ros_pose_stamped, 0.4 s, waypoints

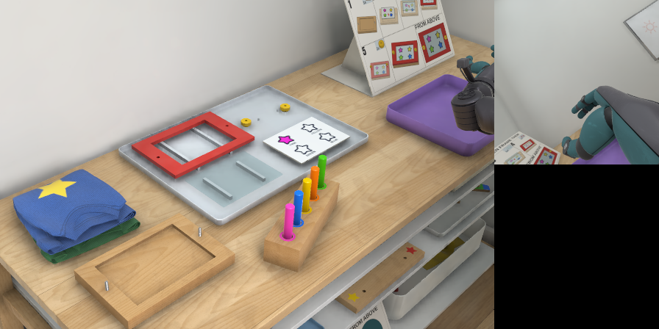R 595 -333 214, 76 -64 -9, -59 -75 31, 45, tips 15 17 122, 24 77 123, 6 76 123, -9 32 78, -18 32 71. Base. Camera -2 1056 842, 58 -59 -56, -70 -71 3
pose: {position: {x: 0.5954, y: -0.3326, z: 0.2145}, orientation: {x: 0.725, y: -0.140, z: 0.589, w: 0.328}}
gripper: {position: 0.0445}
thumb: {thumb_x: 0.0153, thumb_y: 0.0169, thumb_z: 0.1223}
index: {index_x: 0.0238, index_y: 0.0766, index_z: 0.1231}
middle: {middle_x: 0.0060, middle_y: 0.0763, middle_z: 0.1230}
ring: {ring_x: -0.0090, ring_y: 0.0318, ring_z: 0.0784}
little: {little_x: -0.0185, little_y: 0.0322, little_z: 0.0706}
base: {forward: 0.0000, left: 0.0000, turn_left: 0.000}

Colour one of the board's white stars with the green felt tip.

pose: {position: {x: 0.6614, y: -0.2783, z: 0.2275}, orientation: {x: 0.764, y: -0.003, z: 0.587, w: 0.268}}
gripper: {position: 0.0401}
thumb: {thumb_x: 0.0153, thumb_y: 0.0185, thumb_z: 0.1221}
index: {index_x: 0.0237, index_y: 0.0744, index_z: 0.1230}
middle: {middle_x: 0.0060, middle_y: 0.0739, middle_z: 0.1229}
ring: {ring_x: -0.0090, ring_y: 0.0308, ring_z: 0.0784}
little: {little_x: -0.0175, little_y: 0.0322, little_z: 0.0706}
